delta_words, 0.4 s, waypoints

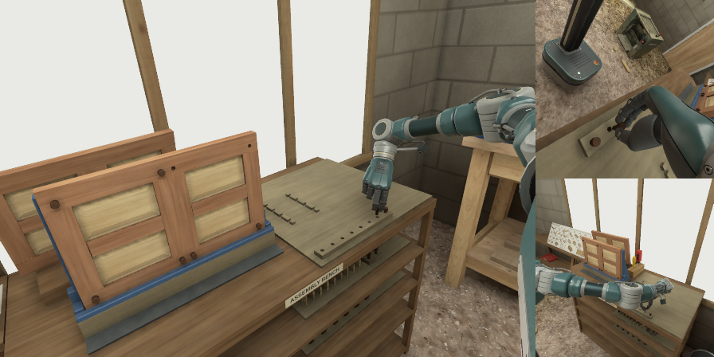R 298 502 812, -9 99 5, -39 1 -92, 6, tips 15 37 124, 24 57 125, 6 58 124, -10 40 59, -21 39 53. Base. Camera 567, -3 43 90, 100 8 0

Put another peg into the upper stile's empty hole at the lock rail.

R left 68 up 50 near 37 tipaway 14 ccw 4 tipleft 5 close 6t502511496i498493497m500496499r499501499l500501499 B500500500
